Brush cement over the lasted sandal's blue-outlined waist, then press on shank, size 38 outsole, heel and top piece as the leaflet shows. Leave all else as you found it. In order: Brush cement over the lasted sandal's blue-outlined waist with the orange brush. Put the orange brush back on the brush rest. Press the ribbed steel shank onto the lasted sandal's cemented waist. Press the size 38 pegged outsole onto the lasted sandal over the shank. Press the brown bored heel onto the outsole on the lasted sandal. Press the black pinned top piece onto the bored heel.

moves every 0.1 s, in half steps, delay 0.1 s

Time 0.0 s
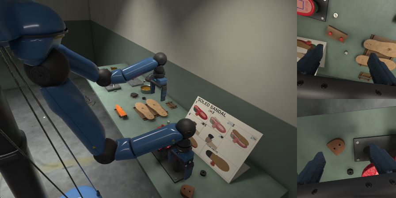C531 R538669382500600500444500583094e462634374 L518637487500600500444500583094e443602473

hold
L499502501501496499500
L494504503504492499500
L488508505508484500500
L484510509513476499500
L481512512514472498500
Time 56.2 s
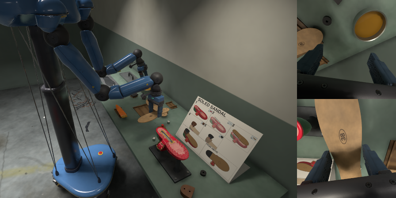C531 R516664477502600491428508569065e438627476 L499663610529595508520486597094e411638585

R509488438500462503500
R507490439500462503500
R507490439500462503500
R506490441500462503500
R506492441503462503500
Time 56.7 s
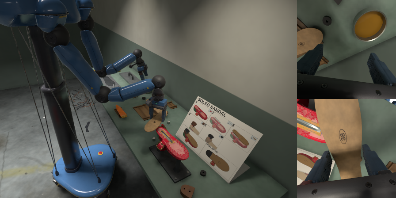C531 R518661460503600492408506538065e441626470 L499663610529595508520486597094e411638585

R504492439503462503500
R503492438500464503500
R502494439500464503500
R500494441503462503500
R500494441503462503500
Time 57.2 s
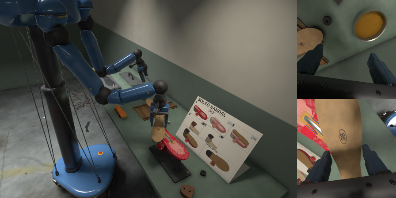C531 R519659443502600495400502503065e443624462 L499663610529595508520486597094e411638585

R500496441503462503500
R500496441503462503500
R500496441501464501500
R499494442501464501500
R498494445501464501500
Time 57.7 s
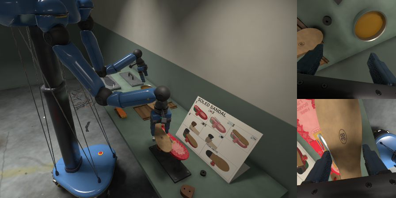C531 R519659426501600498405500468065e446620453 L499663610529595508520486597094e411638585

R499496455501470501500
R499498466501478501500
R499498482500488500500
R499496493500496500500
hold
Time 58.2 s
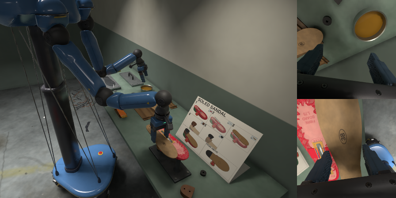C531 R519658418500600500413500451065e447617449 L499663610529595508520486597094e411638585

hold
hold
R514504509
R530510518
R548516529
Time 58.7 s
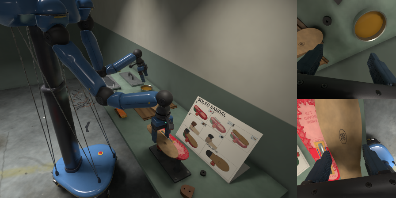C531 R522659420500600500413500451065e449616450 L499663610529595508520486597094e411638585

R559520535
R554522535499498499500
R540524526
R522522512
R506520503
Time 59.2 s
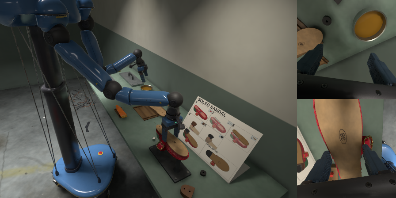C531 R534666428500600499413499451065e458608452 L499663610529595508520486597094e411638585

R499518499
R499514499
R500508500
hold
hold
